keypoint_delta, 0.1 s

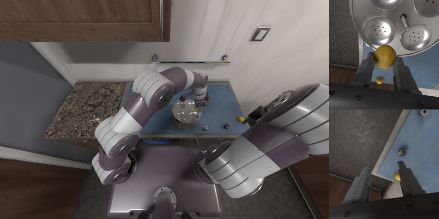R 439 518 231, 7 100 5, -59 0 81, 50. L 209 554 368, 26 97 0, 1 0 100, 37. Base. Head 0 57. Camera 1651, 0 84 54, 100 0 0

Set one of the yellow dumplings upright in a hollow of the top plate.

R500500500500500500500500500 L502501483502501491497500500 B500500500 E501500
